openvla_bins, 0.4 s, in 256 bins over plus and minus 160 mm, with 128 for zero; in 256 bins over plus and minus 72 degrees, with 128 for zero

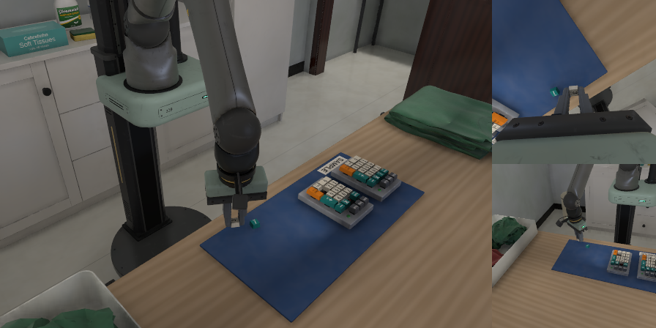R -23 110 804, -4 74 67, -98 9 -15, 16. Base. Camera 596, 2 -82 -57

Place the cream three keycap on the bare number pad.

175 104 142 125 77 87 16 128 128 128
